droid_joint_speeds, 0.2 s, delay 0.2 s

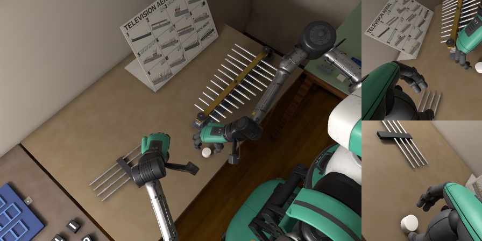R joints 114 11 -112 110 54 -62 93, 443 113 851, 2 2 -100, 93 37 3, 46, tips 15 17 125, 24 77 125, 7 78 125, -10 41 66, -22 39 60. L joints 92 80 -71 108 109 -63 -26, 502 272 987, 5 -7 -100, -62 78 -8, 37, tips 15 -21 124, 24 -72 125, 6 -73 125, -10 -41 66, -22 -40 59. Torso joints 196. Base. Camera 232 502 1835, 32 -37 -87, -75 -66 0

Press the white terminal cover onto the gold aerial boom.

[-0.17, -0.06, -0.10, -0.07, -0.21, 0.03, 0.09, 0.52, 0.000, 0.000, 0.000, 0.000, 0.000, 0.000, 0.000, 0.000, 0.000, 0.000, 0.000, 0.000, 0.000, 0.000, 0.000, 0.00, 0.00, 0.00, 0.00, 0.00, 0.00, 0.00, 0.62, 0.000, 0.000, 0.000, 0.000, 0.000, 0.000, 0.000, 0.000, 0.000, 0.000, 0.000, 0.000, 0.000, 0.000, 0.000, 0.000, 0.000, 0.000, 0.00]
